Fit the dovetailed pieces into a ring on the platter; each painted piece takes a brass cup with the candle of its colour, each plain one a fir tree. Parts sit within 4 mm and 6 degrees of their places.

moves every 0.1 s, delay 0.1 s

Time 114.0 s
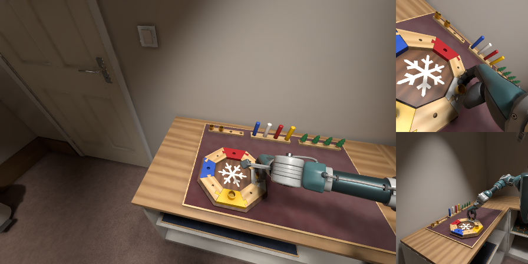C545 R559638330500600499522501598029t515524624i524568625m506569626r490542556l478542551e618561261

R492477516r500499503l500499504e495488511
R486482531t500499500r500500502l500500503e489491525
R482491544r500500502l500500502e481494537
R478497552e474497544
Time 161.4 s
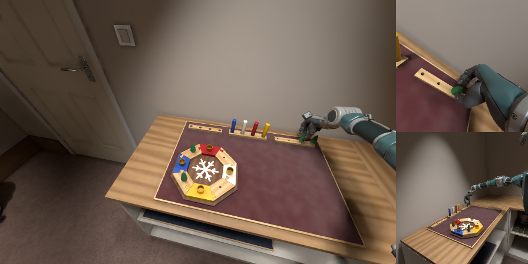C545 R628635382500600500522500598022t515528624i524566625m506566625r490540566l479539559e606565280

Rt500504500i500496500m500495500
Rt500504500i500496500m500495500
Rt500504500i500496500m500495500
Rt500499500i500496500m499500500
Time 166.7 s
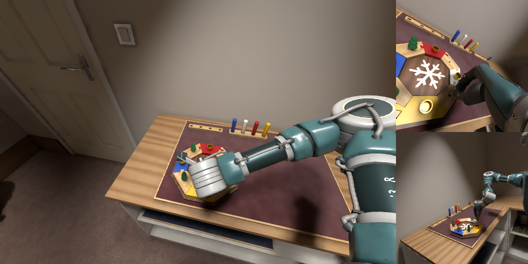C545 R520626320507600507560490579005t515535624i524551625m506559626r490543556l478542551e578552304

R499500499t498504499m500495498r500499502l501500501
R499501500l501499502
R500501500t499506498m500494497r500499502
Rt499508498r500500501
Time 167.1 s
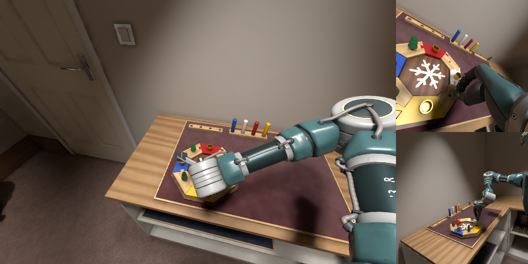C545 R520626320507600507560490579006t514534624i523551624m506559626r490542558l478541552e578552304

Rt500508498i500499500m500493497r500501499l500501499
hold
R498500499
R497501499
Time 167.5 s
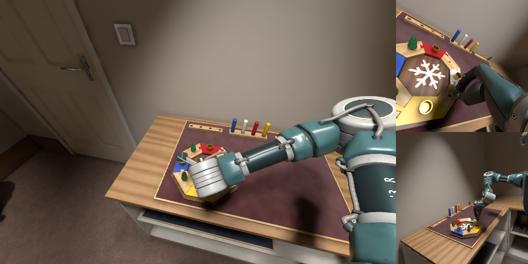C545 R520626320507600507560490579005t515535624i523551624m506559626r490543557l478541552e578552304

R496503499
R497503499
R498503499
R499503499
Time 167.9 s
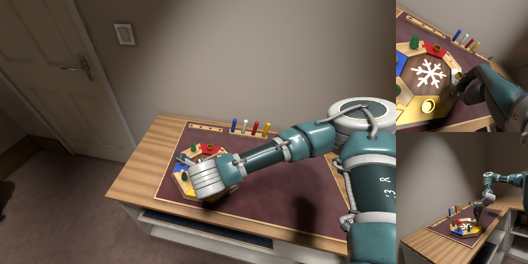C545 R519627320507600507560490579005t515535624i523550624m506559626r490543557l478542552e577553305

R499504499
R499505499
R499506499m500492496r499500499
R499499499t500510497l500500499
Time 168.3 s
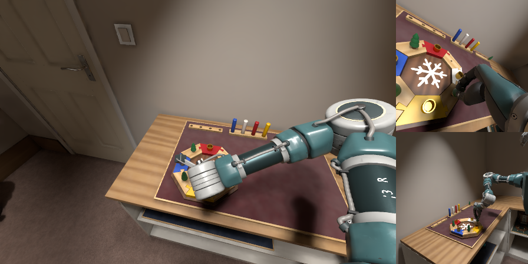C545 R519629320507599507560490579005t514535624i523550624m506559625r490543557l478542552e577554305

hold
Rm499491496
hold
hold
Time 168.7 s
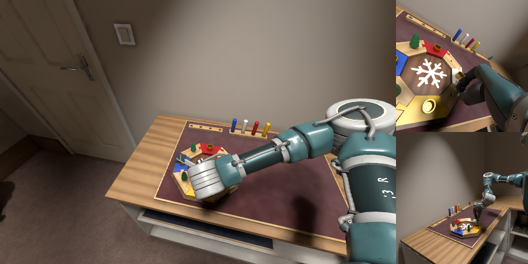C545 R519628320507600507560490579004t515535624i523550624m506559625r489543556l478542551e577554305

hold
R499498499t500507498i500501500m500492496
R499496499
R499494499
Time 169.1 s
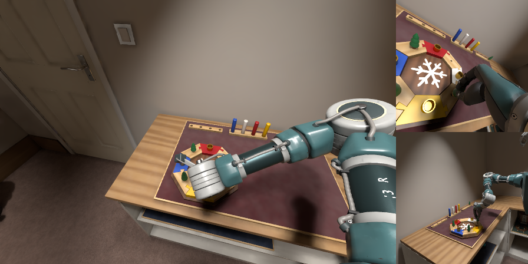C545 R519628320507600507560491579004t515535624i523550624m506559625r489543556l478542551e577554305

R499494499m499492497
hold
R500500499
R499502499t499504499i500499500m500495498r500500501l501500501
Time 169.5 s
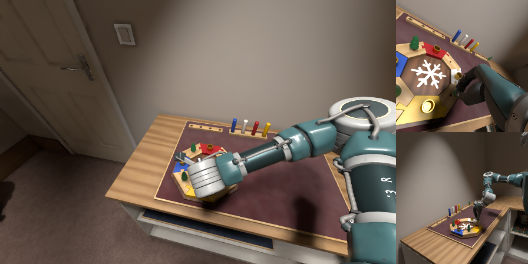C545 R519626320507600507560490579005t515535624i523551624m506559625r489543556l478542551e577553304

R499502499r500499502l501499502
hold
Rr500499502
hold
hold
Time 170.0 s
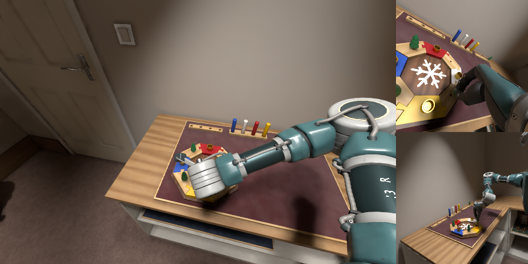C545 R519627320507600507560490579005t515534625i523551625m506559625r490542559l478541553e577554305

R499500500
R498501500
R498502499
R498501499
R499502499
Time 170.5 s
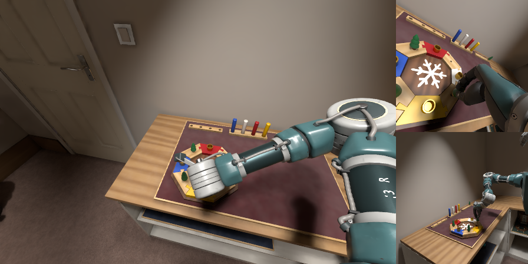C545 R519627320507600507560490579005t515534625i523550624m506559625r490542559l478541553e577554305

R499503499
R499505499
R498505499
R499500499m500494498l501500501
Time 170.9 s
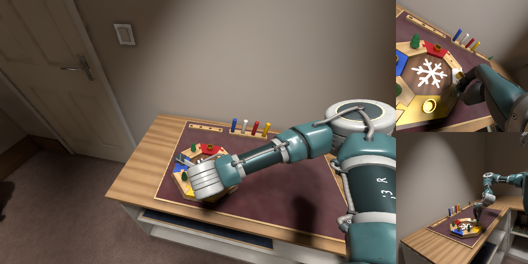C545 R519628320507600507560490579005t515534625i523550624m506559625r490542559l478541553e577555305

R500499499t499506498i500499500m500493497
Rr500501499l500501500
hold
Rl500500499
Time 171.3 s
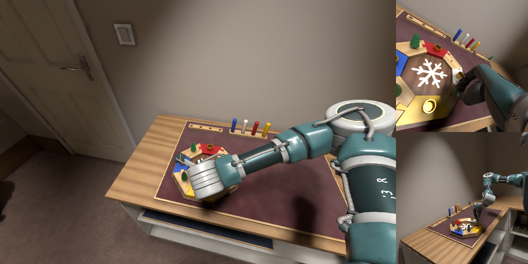C545 R519628320507600507560490579005t515534624i523550625m506559625r490542559l479541554e577555305

hold
Rt500505499i500501500m500495498
R499498499
R499496499r500499501l501500501
R499494499
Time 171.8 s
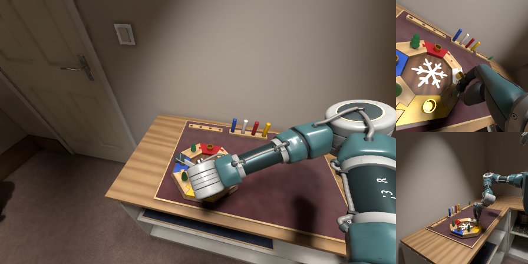C545 R519628320507600507560491579006t515534625i523550625m507559626r490542558l478541553e577555305

R499494499
hold
hold
R499501500
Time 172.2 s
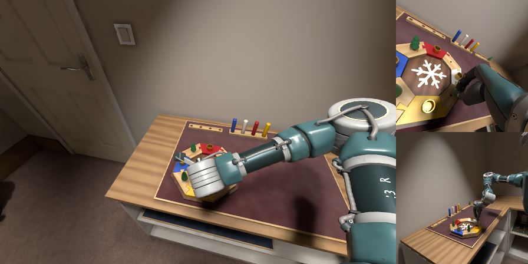C545 R519626320507600507560491579006t515534625i523551625m507559626r490542559l479541554e577554305

hold
R499501499
hold
hold
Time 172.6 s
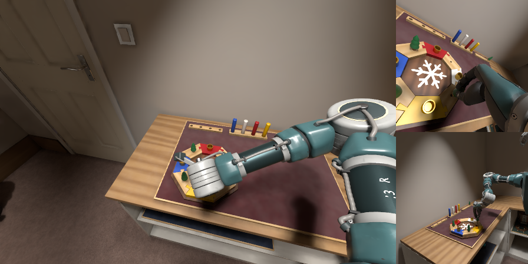C545 R519627320507600507560490579006t515534625i523551625m507559626r490541559l479541554e577554305

hold
R499501499
R500502499500500502500
R501502500
R501501500500500502500
R499502499
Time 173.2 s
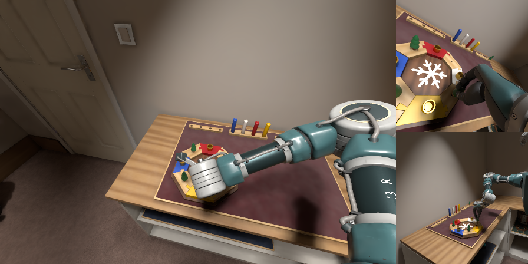C545 R519627320505600507560492579006t515534625i523551625m507559626r490541559l479541554e578555304

R498504499
R499505499
R499505499
R499505499
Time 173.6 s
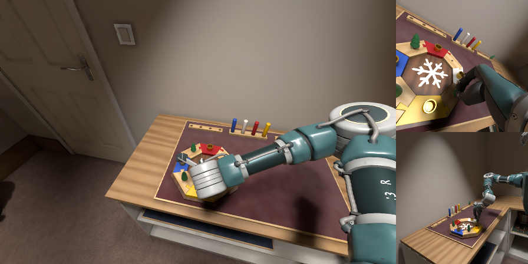C545 R519629320504600506560492579006t515534625i523551625m507559626r490541559l479541554e579556304

R499505499
R499503499
R499501499
hold
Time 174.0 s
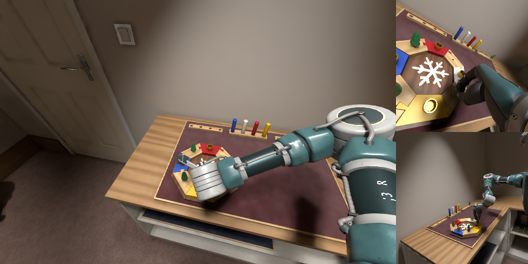C545 R519631320504600506560492579006t515534625i523551625m507559626r490541559l479541554e579557304

hold
Rt500503499m499497498
R499499499t500501500m500499500
Rt500499500i500501500m500501500
Rt500498500i500502500m500502500
Rt500498500i500503500m500502500
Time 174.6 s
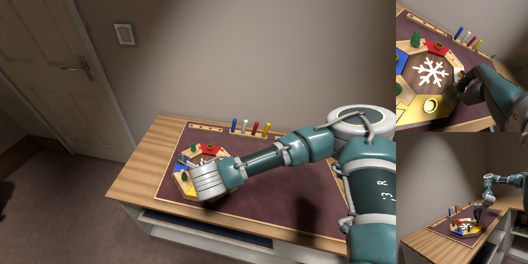C545 R519631320504600506560492579007t515533625i523551625m507560626r490541559l479541554e579557304

Rt500497500i500503500m500503500
Rt500494500i500510501m500506500r500500502l500500501
R499498499t500489500i500515501m500511500r500499504l500500503
R499492499t500492500i501515501m500508500r500499505
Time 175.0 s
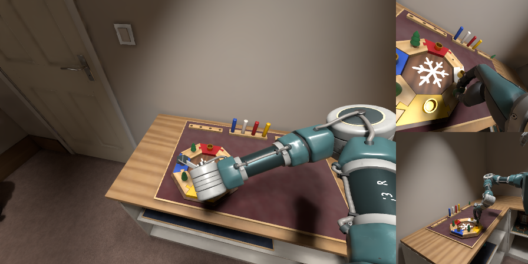C545 R519631320504600506560492579014t515530625i523555625m507563626r490541559l479541554e579557304

R500484500i501510500r500499504l500500503e502487498
R504476502
R511472504i500502500r500500502
R525478510l500499501
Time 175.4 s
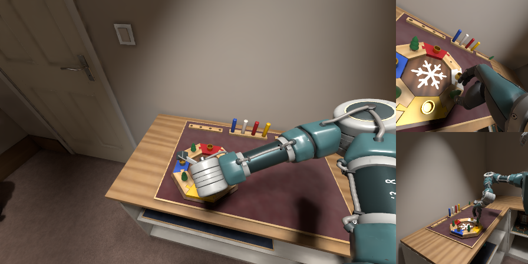C545 R520625321504600507560492579033t515522625i524570625m507571626r490540565l478541557e580553303

R538487517500499501500
R548495523499498501500e548492461
R554498526499497500500l501500501e547495456
R556498527l501500501e541499456
